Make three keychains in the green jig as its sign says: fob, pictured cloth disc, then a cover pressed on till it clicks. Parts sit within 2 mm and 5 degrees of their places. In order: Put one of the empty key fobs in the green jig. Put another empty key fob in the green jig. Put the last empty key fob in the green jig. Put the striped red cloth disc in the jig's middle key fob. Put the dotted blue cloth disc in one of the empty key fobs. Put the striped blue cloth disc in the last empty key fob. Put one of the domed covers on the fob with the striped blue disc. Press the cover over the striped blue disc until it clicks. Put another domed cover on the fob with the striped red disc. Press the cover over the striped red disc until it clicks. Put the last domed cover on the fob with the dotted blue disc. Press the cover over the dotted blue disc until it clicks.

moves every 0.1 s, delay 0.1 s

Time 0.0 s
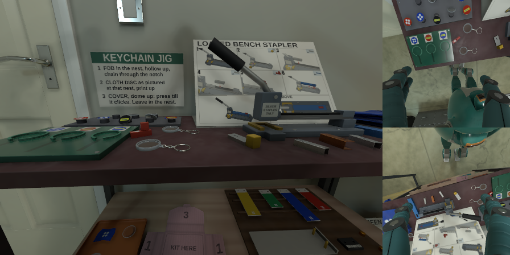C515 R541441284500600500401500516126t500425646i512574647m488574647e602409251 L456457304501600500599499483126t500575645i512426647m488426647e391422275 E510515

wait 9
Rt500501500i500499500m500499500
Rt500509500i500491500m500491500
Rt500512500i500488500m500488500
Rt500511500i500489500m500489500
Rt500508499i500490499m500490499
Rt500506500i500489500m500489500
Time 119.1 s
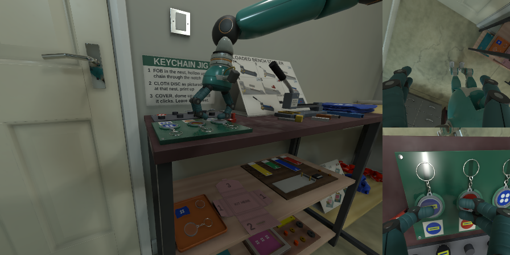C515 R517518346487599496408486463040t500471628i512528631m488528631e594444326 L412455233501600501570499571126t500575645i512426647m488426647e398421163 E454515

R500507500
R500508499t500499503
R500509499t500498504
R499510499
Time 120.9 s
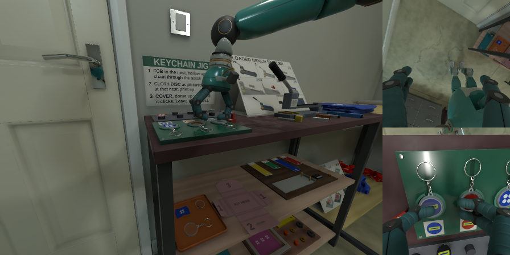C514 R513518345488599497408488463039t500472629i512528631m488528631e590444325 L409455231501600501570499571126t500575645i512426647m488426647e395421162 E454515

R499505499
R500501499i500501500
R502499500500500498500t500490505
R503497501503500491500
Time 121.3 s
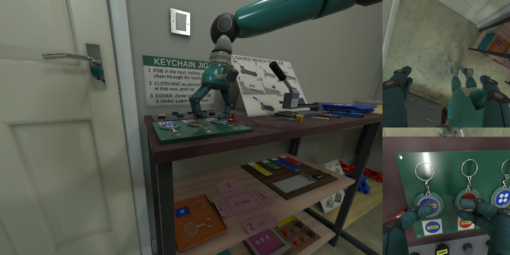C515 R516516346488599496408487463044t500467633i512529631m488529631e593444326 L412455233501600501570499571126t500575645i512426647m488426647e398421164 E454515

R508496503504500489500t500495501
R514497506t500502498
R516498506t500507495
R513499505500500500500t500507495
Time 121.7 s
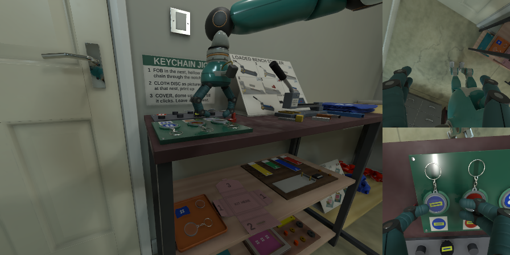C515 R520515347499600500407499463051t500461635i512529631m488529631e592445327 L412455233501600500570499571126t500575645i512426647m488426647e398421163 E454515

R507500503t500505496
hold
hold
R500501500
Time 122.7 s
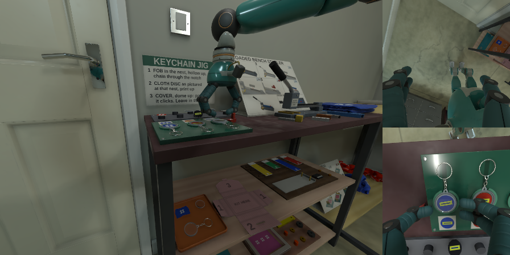C515 R523514348499600500407499463043t500469630i512529631m488529631e594443325 L412455233501600500570499571126t500575645i512426647m488426647e398421163 E454515

R488482522
R482488535
R478496543
R476501546
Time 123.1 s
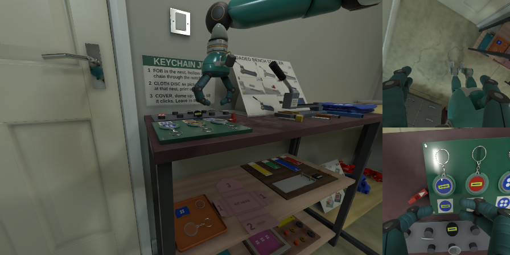C515 R519507357499600500407499463043t500469630i512530631m488529631e589446330 L412455233501600501570499571126t500575645i512426647m488426647e398421163 E454515

R476501547
R476500547
R476500546
R477502543e459511515
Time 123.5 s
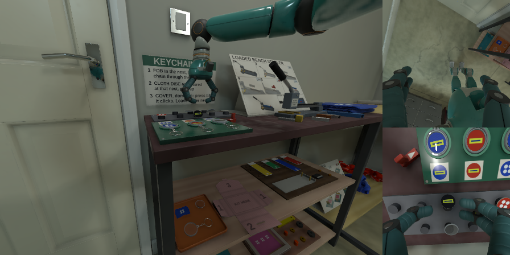C515 R509507377499600499407499463043t500469630i512530631m488529631e574454340 L412455233501600500570499571126t500575645i512426647m488426647e398421163 E454515

R480504538e460507511
R485507530
R489511521
R495512512
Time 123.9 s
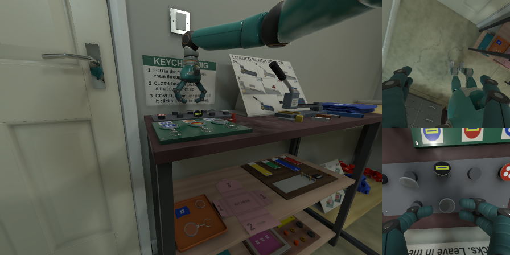C515 R500509393499600499407498463043t500469630i512530631m488529631e557459345 L412455233501600501570499571126t500575645i512426647m488426647e398421163 E454515

R498509505
R500505501
hold
hold
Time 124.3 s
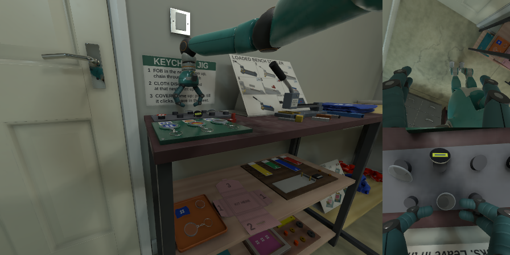C515 R498512396499600500407499463043t500469630i512530631m488529631e554461346 L412455233501600500570499571126t500575645i512426647m488426647e398421163 E454515

hold
hold
R501503500
R501507500
R501509500
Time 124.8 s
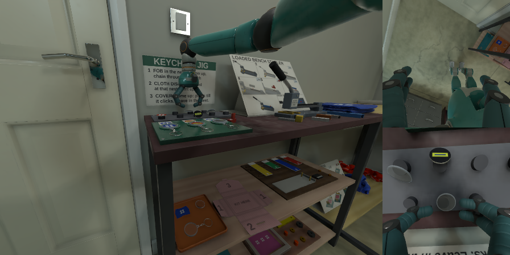C515 R495513394499600500407499463043t500469630i512530631m488529631e551461344 L409455231501600500570499571126t500575645i512426647m488426647e396421161 E454515

R500509500
R500508500
R501507500
hold
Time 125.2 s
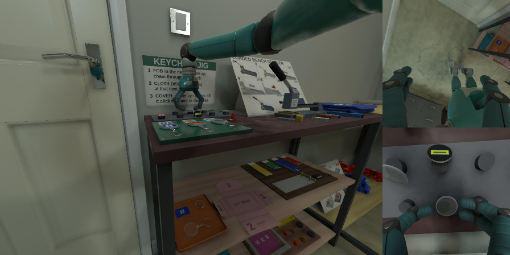C515 R499517396499600500407499463043t500469630i512530631m488529631e554462346 L412455233501600500570499571126t500575645i512426647m488426647e398421163 E454515

hold
hold
Rt500507500i500495500m500495500
hold
Ri500495500m500495500
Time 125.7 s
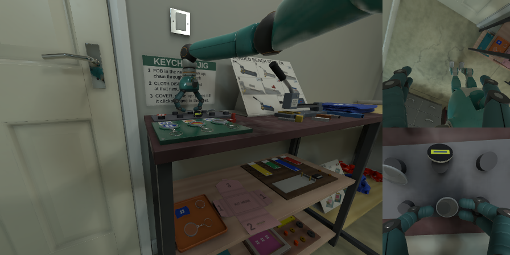C515 R499518396499600500407499463038t500472630i512528631m488527631e555463346 L412455233501600500570499571126t500575645i512426647m488426647e398421163 E454515

Rt500503500i500495500m500495500
Rt500499500i500495500m500496500
Rt500500498i500498499m500498499
Rt500501498
Rt500504498i500498499m500498499
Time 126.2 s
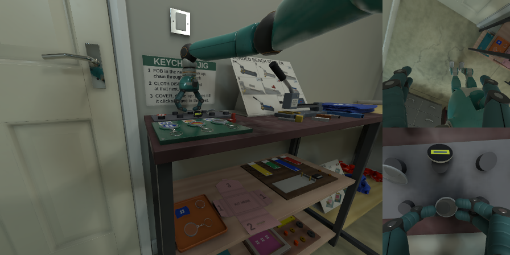C515 R495517394499600500407499463031t500474630i512523631m488522631e551462344 L409455231501600500570499571126t500575645i512426647m488426647e396421161 E454515

Ri500497499m500497499
Rt500504499
hold
Ri500496499
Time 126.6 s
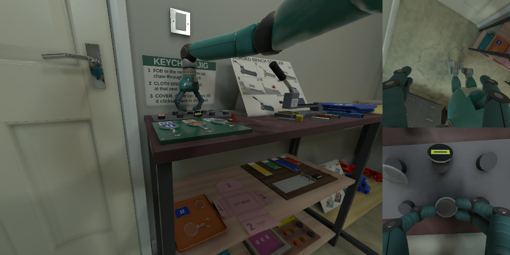C515 R499517396499600500407499463031t500475629i512523630m488522630e555463346 L412455233501600500570499571126t500575645i512426647m488426647e398421163 E454515

R500497500
R500491500
R501484493m500497499
R502480480
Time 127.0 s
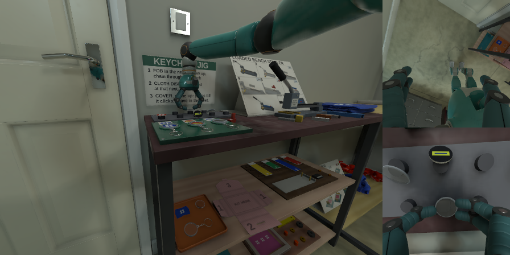C515 R499515396499600500407499463031t500475629i512523631m488522630e555462346 L412455233501600500570499571126t500575645i512426647m488426647e398421163 E454515

R504483466
R505492454
R506499448
R506500446
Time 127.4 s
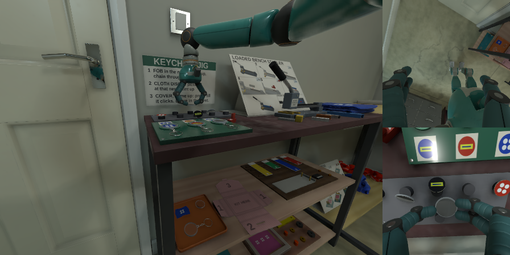C515 R497509378499600501407499463030t500475629i512523631m488522630e561457342 L409455231501600500570499571126t500575645i512426647m488426647e396421161 E454515

R506500445
R506501445
R506501448
R506501450
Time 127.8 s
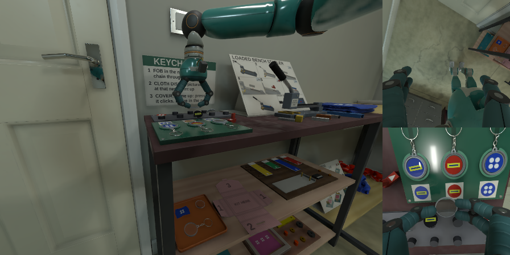C515 R504510357499600501407500463030t500475629i512523631m488522630e576454339 L412455233501600500570499571126t500575645i512426647m488426647e398421163 E454515

R504505460
R503513473
R501517485
R500514494
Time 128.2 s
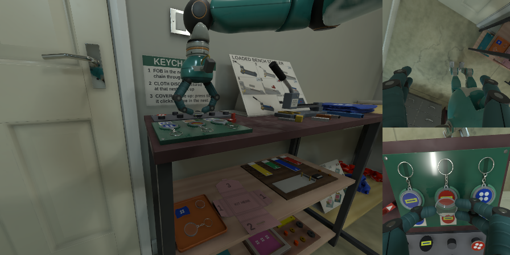C515 R502513340499600501407500463030t500475629i512523631m488522630e577451335 L409455231501600500570499571126t500575645i512426647m488426647e396421161 E454515

R500509499
hold
hold
hold
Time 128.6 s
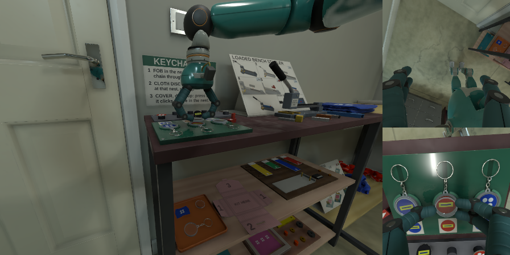C515 R506517341499600500407500463030t500475629i512523631m488522630e580452337 L412455233501600500570499571126t500575645i512426647m488426647e398421163 E454515

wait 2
R499501500
R499503500
R500504500e498498500
R500503501
hold
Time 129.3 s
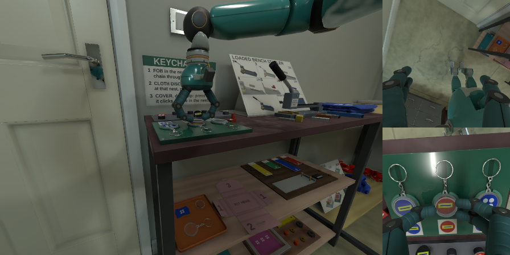C515 R505518341499600500407500463030t500475629i512523631m488522630e580452337 L412455233501600500570499571126t500575645i512426647m488426647e398421163 E454515

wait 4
Rt500502499i500498499m500498499
Rt500500499i500499500m500499500
Rt500498500i500502500m500502500
Rt500497500i500503500m500503500
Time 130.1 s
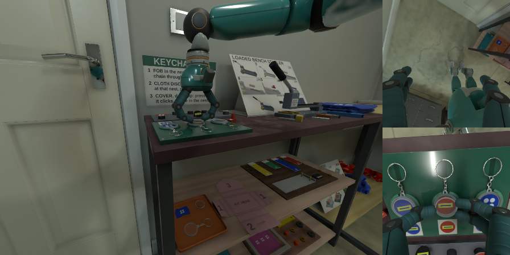C515 R505518341499600500407499463031t500474629i512523631m488522630e580452337 L412455233501600500570499571126t500575645i512426647m488426647e398421163 E454515

Rt500496500i500505500m500505500
Ri500505500m500505500
Ri500503500
hold
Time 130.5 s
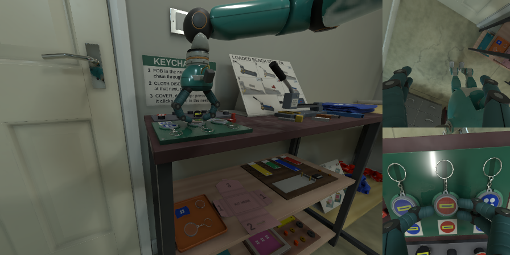C515 R505518341499600500407499463038t500471629i512527631m488526630e580452337 L412455233501600500570499571126t500575645i512426647m488426647e398421163 E454515

hold
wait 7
R496499498499500502500
R491497496498500505500
R487495494497500508500
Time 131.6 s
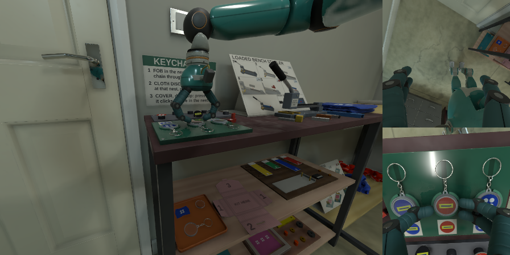C515 R505518341498600500407498463041t500470629i512528631m488528630e580452337 L412455233501600500570499571126t500575645i512426647m488426647e398421163 E454515

R486495493497500508500
R489499495498500506500
R494503497499500504500
R498505499499500502500
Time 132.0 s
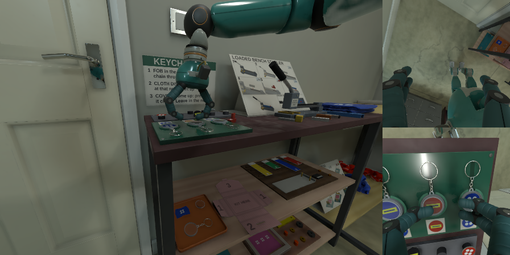C515 R499516339488599496408488463041t500470629i512528631m488528630e580452336 L412455233501600500570499571126t500575645i512426647m488426647e398421163 E454515

R499504500
R500505500t500500501
R500506500
R500506500t500500502
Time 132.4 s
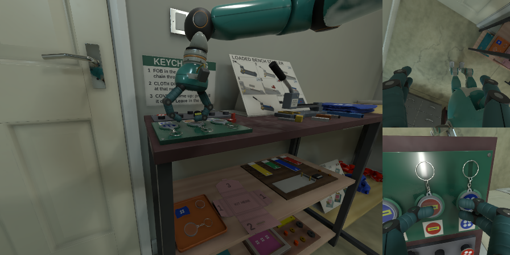C515 R495517337486599496408486463040t500471628i512528631m488528630e577452335 L409455231501600501570499571126t500575645i512426647m488426647e396421161 E454515

R500507499
R500508499t500499503
R499510499t500499504
R499511499t500498505
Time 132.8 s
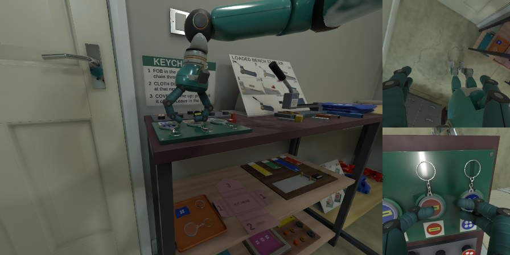C514 R495518337487599496408486463039t500472627i512528631m488528630e577452335 L409455231501600501570499571126t500575645i512426647m488426647e395421161 E454515

R499512499
Rt500497506
hold
Rt500496507
Rt500495508
hold
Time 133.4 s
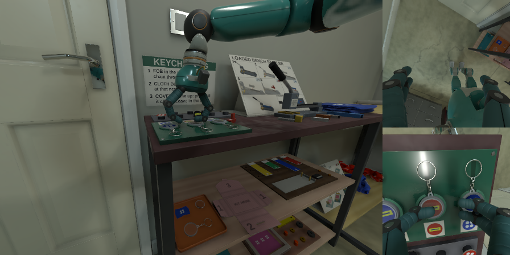C514 R495518337488599497408488463038t500472627i512528631m488528630e576452336 L409455231501600501570499571126t500575645i512426647m488426647e395421161 E454515

Rt500494508
Rt500494508
Rt500494509
Rt500493509
hold
Rt500492508
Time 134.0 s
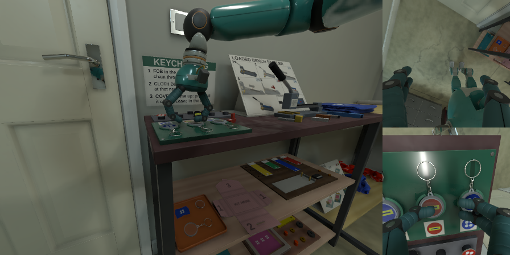C514 R495518337488599497408488463039t500472629i512528631m488528630e576452336 L409455231501600501570499571126t500575645i512426647m488426647e395421162 E454515

R498510499t500492508
R498506499
R499502499t500492507
R500498499499499501500
R500489500501500496500t500494504
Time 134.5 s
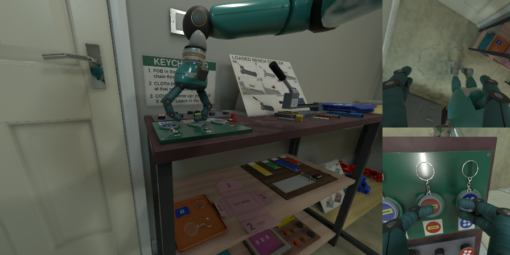C515 R498517339488599497408487463041t500469633i512528631m488528630e580452337 L412455233501600500570499571126t500575645i512426647m488426647e398421163 E454515

R501481503503503492500t500496502
R505479516503514492500t500503496
R512484529503526495500t500506494
R516491539503534498500
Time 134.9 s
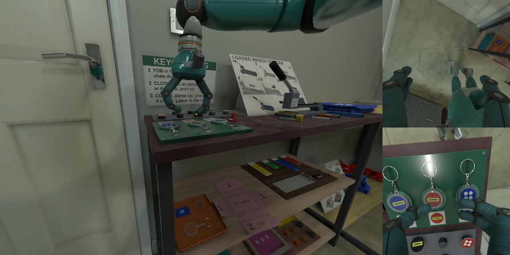C515 R499510341496600500404497471046t500465635i512528631m488528630e576452338 L412455233501600501570499571126t500575645i512426647m488426647e398421163 E454515

R518496544503538500500t500503497
R518498545503539502500
R518498545503539503500
R517498545503539503500
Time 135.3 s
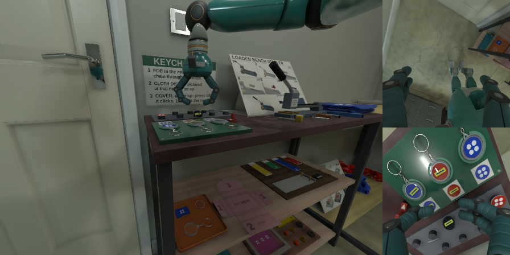C515 R507507359498600505403497524041t500470630i512528631m488528630e580451337 L412455233501600501570499571126t500575645i512426647m488426647e398421163 E454515

R518499545503539503500
R518499545503539504500
R518499544503538504500e497498501
R516499541502535504500
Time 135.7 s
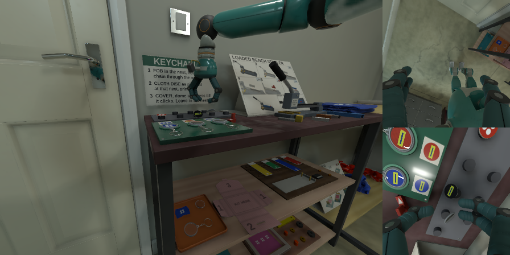C515 R514506378497599510433491574040t500470630i512528631m488528630e581451336 L412455233501600501570499571126t500575645i512426647m488426647e398421163 E454515

R513499536502531504500
R511505527502524503500
R507510519502516502500
R504511511501509501500
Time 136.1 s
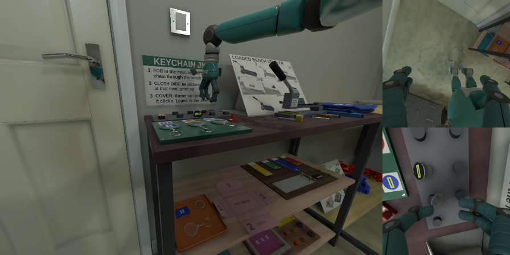C515 R520506394497599513474487596040t500470630i512528631m488528630e579452337 L412455233501600501570499571126t500575645i512426647m488426647e398421163 E454515

R501510504
R499506501
hold
hold
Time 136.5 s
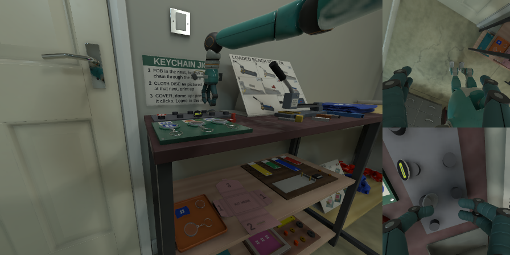C515 R521510397497599514482486597040t500470630i512528631m488528630e578453338 L412455233501600500570499571126t500575645i512426647m488426647e398421163 E454515

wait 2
R500504499
R501507499
R501508498
R500507497
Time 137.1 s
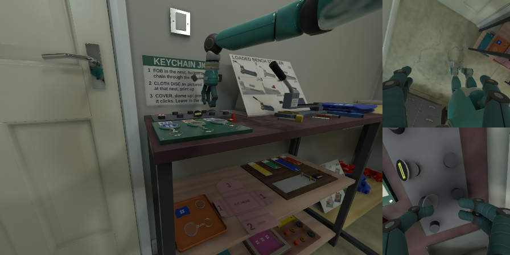C515 R521512397497599514481486597040t500470630i512528631m488528630e578453338 L412455233501600500570499571126t500575645i512426647m488426647e398421163 E454515

R500505497
R501504497
R501504496
R501504496
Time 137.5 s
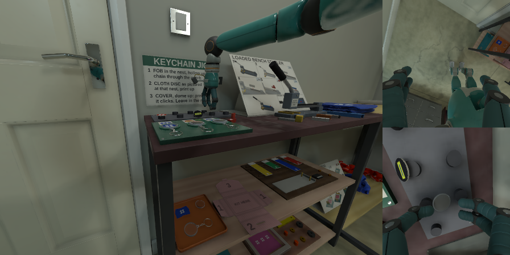C515 R521514395497599514481486597040t500470630i512528631m488528630e579453338 L412455233501600500570499571126t500575645i512426647m488426647e398421163 E454515

R501503497
R501503497
R501502496
R501500496
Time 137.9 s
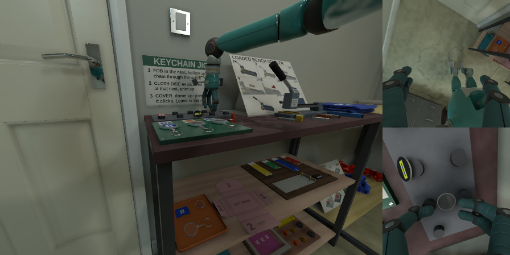C515 R522516394497599514481486597040t500470630i512528631m488528630e580453337 L412455233501600500570499571126t500575645i512426647m488426647e398421163 E454515

R500500496
R500500496
hold
hold
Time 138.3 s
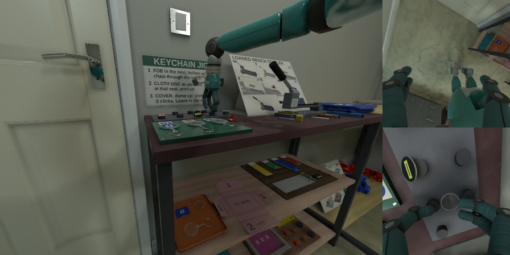C515 R522516392497599514481486597040t500470630i512528631m488528630e581453336 L412455233501600500570499571126t500575645i512426647m488426647e398421163 E454515

hold
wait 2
R500496501496500499500t500499500i500502500m500501500
R500491501491498498500
R499490502491488498500
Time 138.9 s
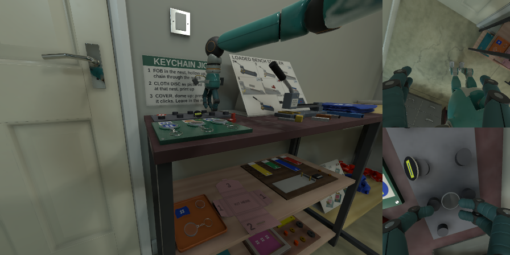C515 R522515392498599510481490598041t500470630i512529631m488529631e580453337 L412455233501600500570499571126t500575645i512426647m488426647e398421163 E454515

R499492502492476498500m500501500
R499496502496468498500
R499499502499464499500
R500500502500463499500
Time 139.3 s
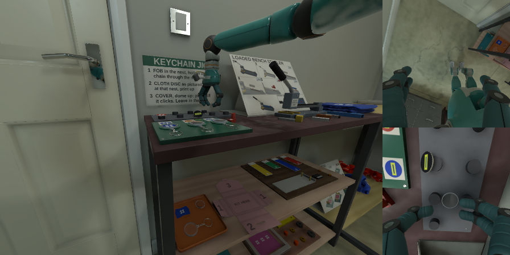C515 R522512393499600500447499585043t500470630i512530631m488529631e575455339 L412455233501600500570499571126t500575645i512426647m488426647e398421163 E454515

R500500502500462500500
R500500503500462500500
R500501503500462500500
R499501502500462500500e497499501
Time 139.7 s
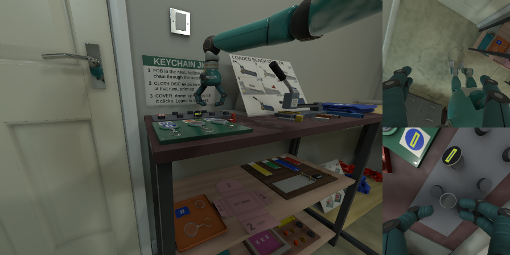C515 R522512394499600500410499543043t500470630i512530631m488530631e574456340 L412455233501600500570499571126t500575645i512426647m488426647e398421163 E454515

R499500502500462500500
R500501502500466500500
R500503502500472500500
R500505501500482500500
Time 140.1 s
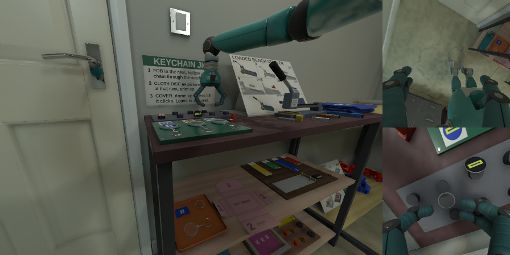C515 R522512394499600500400499492043t500470630i512530631m488530631e574456340 L412455233501600500570499571126t500575645i512426647m488426647e398421163 E454515

R500507500
R500505500500498500500
R500502500
hold
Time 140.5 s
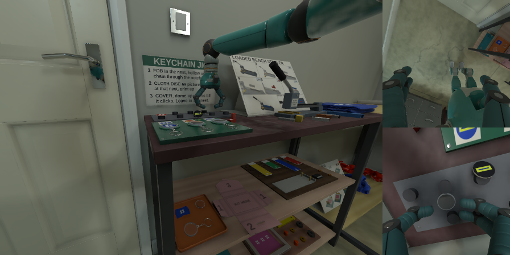C515 R521514395499600500402499481043t500470630i512530631m488530631e573457341 L412455233501600500570499571126t500575645i512426647m488426647e398421163 E454515

hold
hold
R500504501500497500500
R500509501500495500500
R500513501500494500500
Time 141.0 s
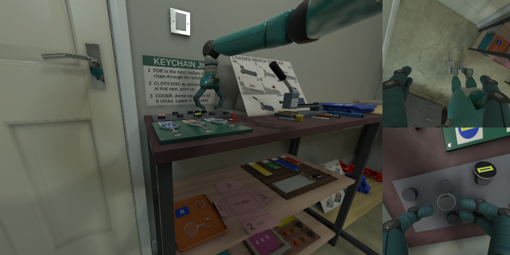C515 R521515395499600500402499478043t500470630i512530631m488530631e573457341 L412455233501600500570499571126t500575645i512426647m488426647e398421163 E454515

R499513501500495500500
R499511501
R500508500
hold
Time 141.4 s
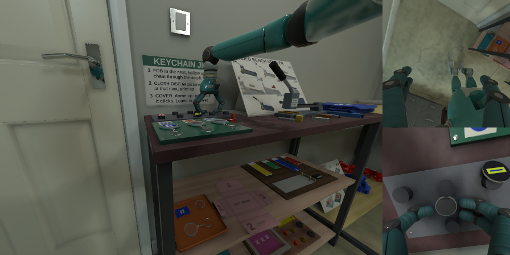C515 R521520395499600500404499473043t500470630i512530631m488530631e573459341 L412455233501600500570499571126t500575645i512426647m488426647e398421163 E454515

R500503499
hold
R500502500
hold
Rt500499500
Rt500505500i500496501m500496501
R500501500i500495500m500495500
R500500500t500505500
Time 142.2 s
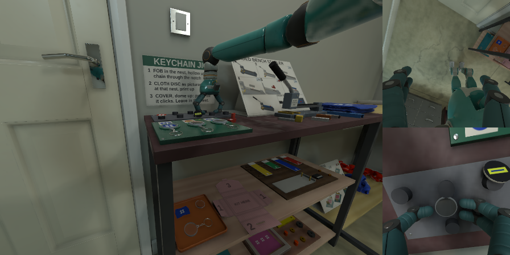C515 R521521395499600500404499473042t500470629i512529630m488529630e573459341 L412455233501600500570499571126t500575645i512426647m488426647e398421163 E454515

Rt500503500i500495500m500495500
Rt500502500i500496500m500496500
Rt500502500
R500500500t500500499i500498499
